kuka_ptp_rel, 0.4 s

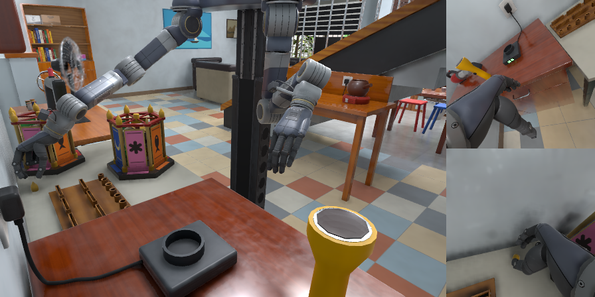R joints 21 56 -71 33 19 -39 92, 729 -265 797, 31 26 -92, 64 -77 0, 31, tips 15 24 125, 24 70 125, 7 70 125, -10 40 66, -21 39 59. L joints 33 1 18 117 27 -92 -43, 350 379 893, 0 0 -100, -100 0 0, 96, tips 15 12 123, 21 -106 124, 4 -106 125, -13 -107 122, -28 -104 102. Torso joints 622. Base. Camera 969 647 1181, -74 -56 -37, -60 80 1

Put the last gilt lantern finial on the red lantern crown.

R: PTP_REL {A1 -0.79, A2 -0.32, A3 0.15, A4 -1.56, A5 -0.31, A6 1.18, A7 0.35}
R: GRIP(30.7)
